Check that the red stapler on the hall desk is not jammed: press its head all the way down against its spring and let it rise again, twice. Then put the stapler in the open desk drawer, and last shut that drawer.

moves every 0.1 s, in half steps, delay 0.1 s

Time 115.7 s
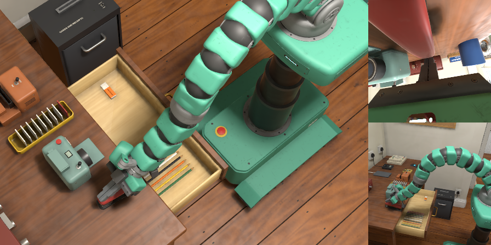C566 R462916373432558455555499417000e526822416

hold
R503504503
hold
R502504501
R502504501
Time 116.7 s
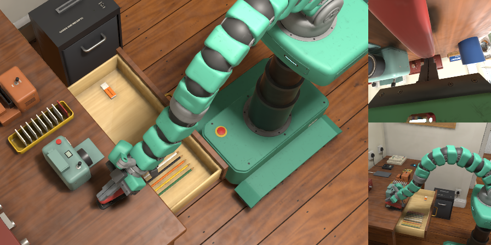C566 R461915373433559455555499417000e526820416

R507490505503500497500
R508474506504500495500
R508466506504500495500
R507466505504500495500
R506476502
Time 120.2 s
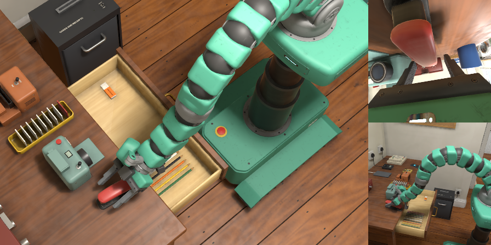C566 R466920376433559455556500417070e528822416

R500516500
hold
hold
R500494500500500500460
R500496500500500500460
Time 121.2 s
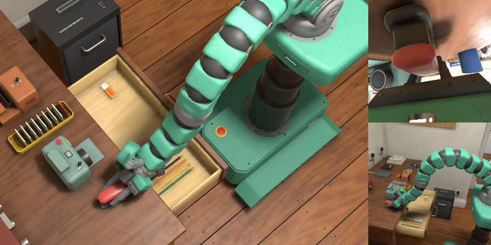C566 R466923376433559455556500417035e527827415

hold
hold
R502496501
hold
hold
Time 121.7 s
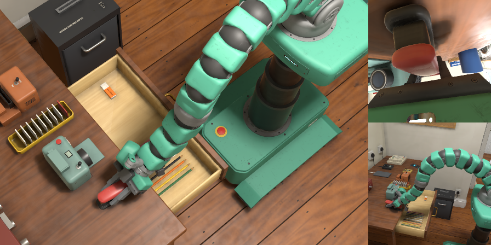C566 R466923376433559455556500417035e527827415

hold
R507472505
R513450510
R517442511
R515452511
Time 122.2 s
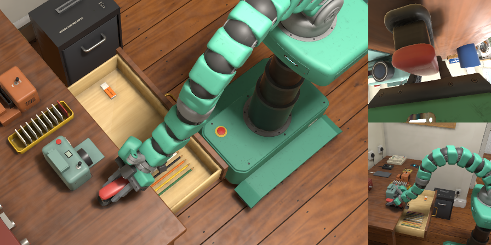C566 R468917377433558455556500417035e529822416

R510468506
hold
hold
hold
R511496522
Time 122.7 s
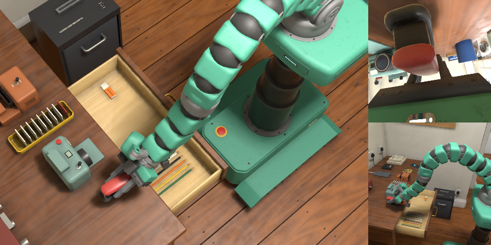C566 R469912378433559455556500417035e531815417

R523496544501502498500
R535498568504506495500
R541502584505508493500
R537498595504508495500
R532500602505508493500
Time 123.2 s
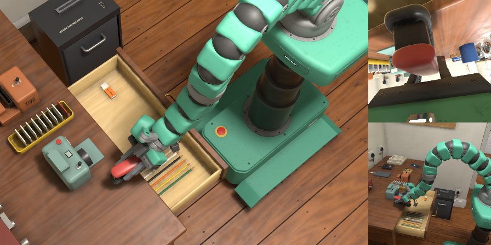C566 R477912393433561458553500415035e533812421

R518504605505510493500
R504504606505512493500
R487506605505512493500
R471504603503510497500
R456506597502508496500
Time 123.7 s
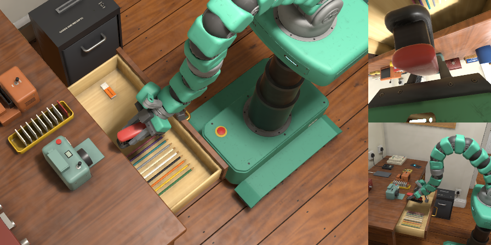C566 R479914421433566466545500411035e528809436

R452512591502508496500
R454532581503508493500
R463554569506506490500
R479578546509504484500
R500594522509502478500
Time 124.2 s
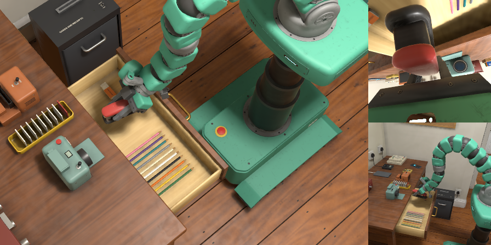C566 R467923442435571472539500408035e513814454

R503586503508502481500
R502574501
R486558492500500500500
R473546487497500507500
R471532486493500517500
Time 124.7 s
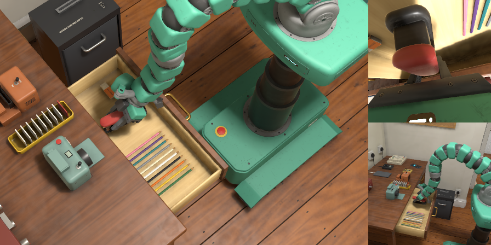C566 R464945442442577475538500408035e506831455

R471520486491500522500
R473516487490500524500
R477512488490500524500
R486518492492500519500
R492520494493500512500
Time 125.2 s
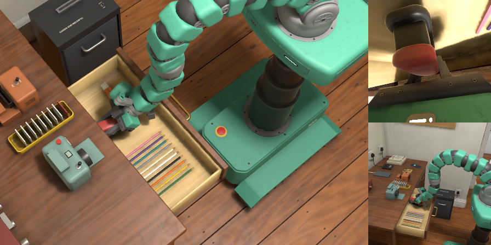C566 R456952439428562470538500408035e504848455

R497510497
hold
R502500501
hold
R502502501500500500535
hold
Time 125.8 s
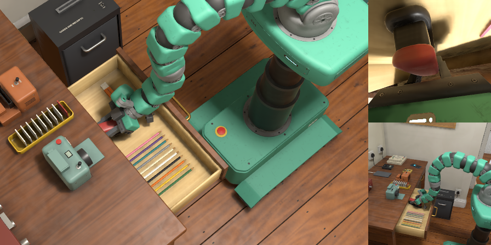C566 R455954438425558469538500408035e504854456

hold
hold
R502492501
R507474503502500496500
R517454507503500493500
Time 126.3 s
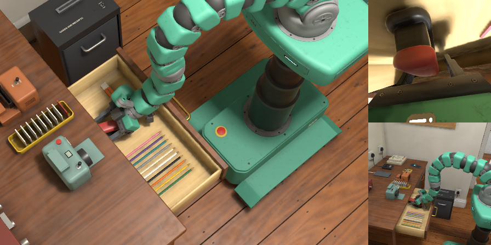C566 R456953439425559469538500408070e504854456

R529432514505500489500
R537416520506500485500
R535412530507498488500
R531422545506498492460
R531448571503496493460
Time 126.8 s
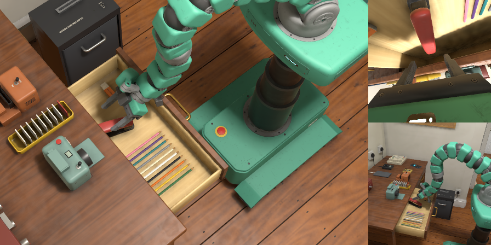C566 R464934444432567471539500408070e508831456

R539476594503496493460
R544490604503496493460
R548494604504494491470
R544492604503494493500
R544492604502496494500
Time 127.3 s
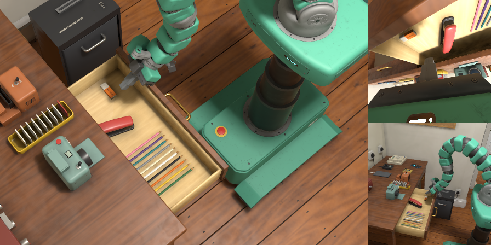C566 R475929469438573470543500410000e508822476

R544494604502498494500
R542498604502496494500
R540520597
R535546583503498497500
R520574551
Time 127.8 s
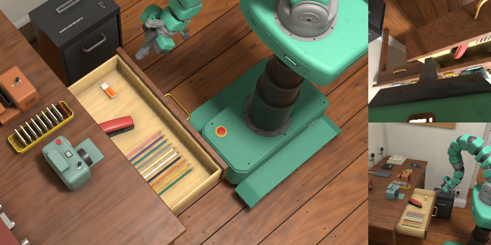C566 R486931495442575470546499411000e509823500

R506588522501500498500e492592510
R498578504
R499554497
R498526499
hold
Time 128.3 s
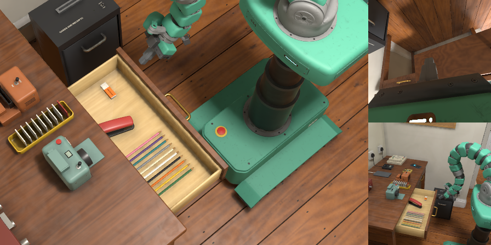C566 R488950500443576470546499411000e508843506

hold
hold
R489498489
R477498478
R470500473
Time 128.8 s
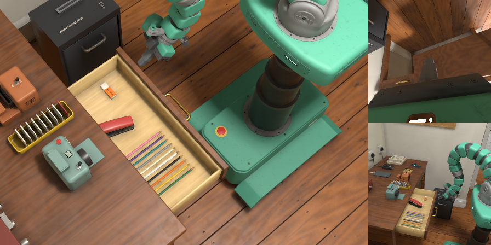C566 R486951498443576470546500411000e507843505

R468500472501502503500
R462498467498502504500
R447498455497500507500
R438496446494500510500
R432496440493500512500
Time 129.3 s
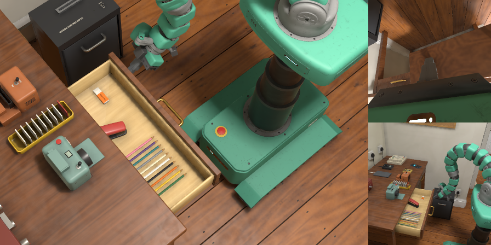C566 R475951490440575471545501411000e504843499

R430496439493498512500
R432496440493498512500
R429494436493498512500
R431494437493500512500
R431494437492500514500
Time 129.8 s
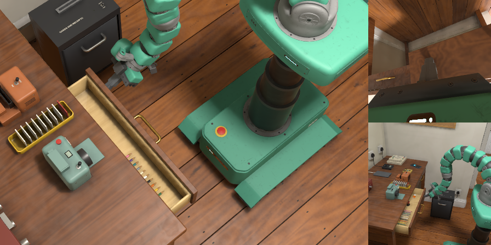C566 R457952475434568467545500411000e500846491

R433492438492498514500
R437492442493498512500
R442492446494498510500
R455492456494498508500
R465492464
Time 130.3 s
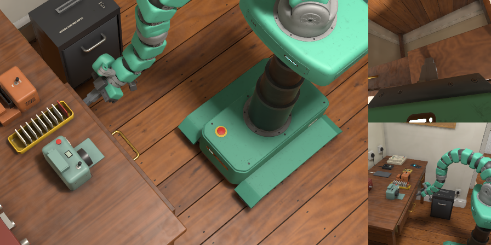C566 R441952461429560465545500410000e496851485

R473492472498498506500
R476492473
R476492473
R476492473
R484492481497498503500
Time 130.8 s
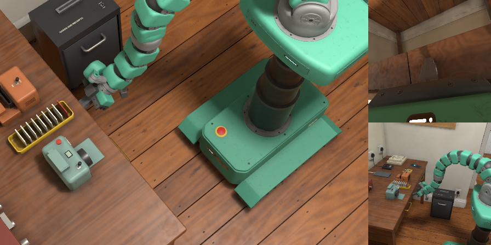C566 R435952456427559465544501410000e494853482

hold
hold
R503492497
R523490514
R549484539499498502500
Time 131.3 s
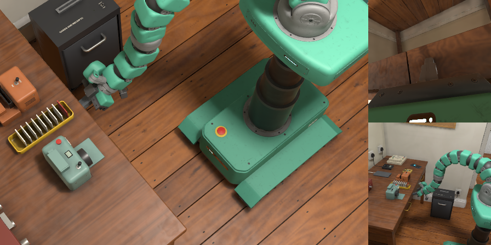C566 R436951456427558464545501411000e494853482

R562476556500500500540
R568474560501500498540
R563468556500498500540e527472520
R549470544500498500540e518476518
R536480532500500500540e512486513
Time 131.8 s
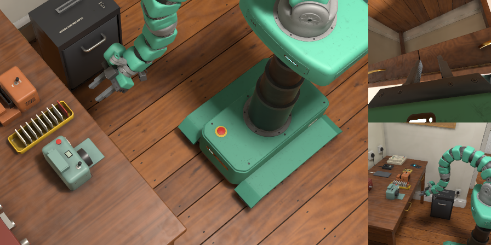C566 R452945470427558464545501411054e499846487

R517488516498500499540
R508494507500500500530
R501498503
hold
hold
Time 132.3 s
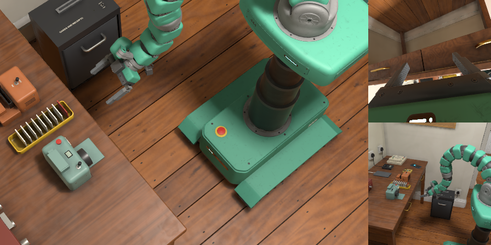C566 R455943473427558464545501411110e501844489

hold
hold
hold
hold
hold
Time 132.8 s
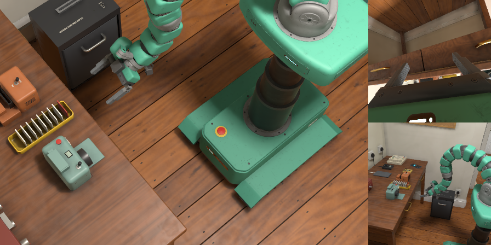C566 R455943473427558464545501411110e501844489

hold
hold
hold
hold
hold
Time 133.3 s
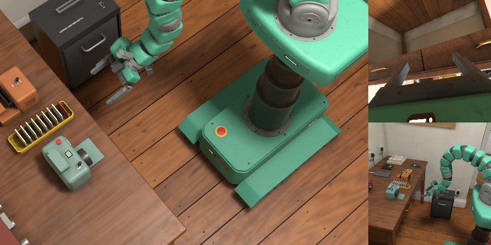C566 R455943473427558464545501411110e501844489

done
